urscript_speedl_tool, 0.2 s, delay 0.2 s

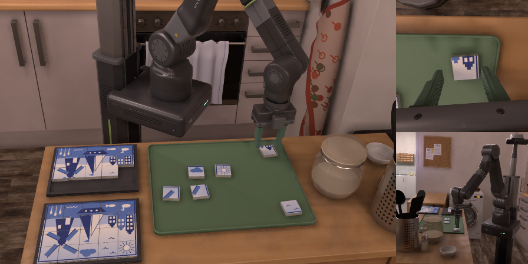R 245 780 1001, -1 100 0, 97 1 24, 54. Base. Camera 825, 3 60 80, 100 -6 0

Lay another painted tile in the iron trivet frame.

speedl(in_tool([0.000, 0.000, 0.000, 0.00, 0.00, 0.00]), a=5)
rq_move(130)
set_base([0.000, 0.000, 0.00])
